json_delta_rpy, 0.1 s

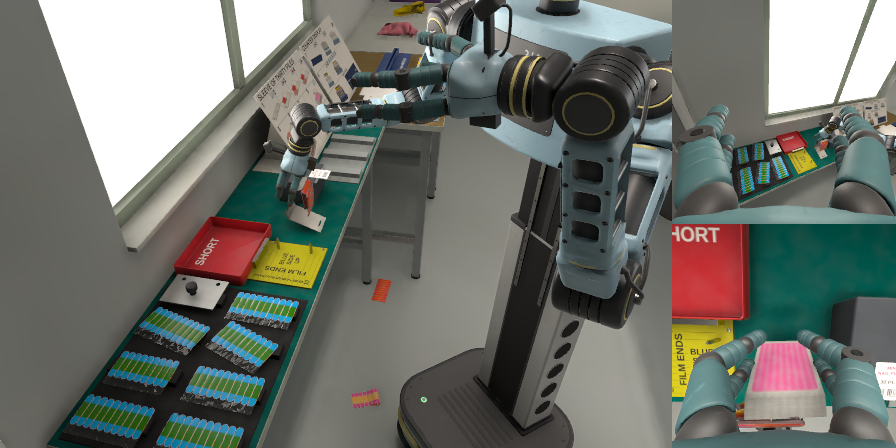R 388 -481 907, 23 -18 -96, -62 -78 0, 31, tips 19 -26 130, 19 21 129, -19 41 131, -19 -42 131. L 451 145 1450, 42 -90 -12, -90 -43 7, 112, tips 19 66 131, 19 -66 131, -19 -66 131, -19 66 131. Base. Camera 771 643 1675, -34 -72 -60, -90 44 -3

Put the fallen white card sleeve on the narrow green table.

{"right": {"position": {"x": 0.1, "y": 0.6, "z": -7.0}, "rotation": {"roll": -0.6, "pitch": -0.9, "yaw": 0.0}}}
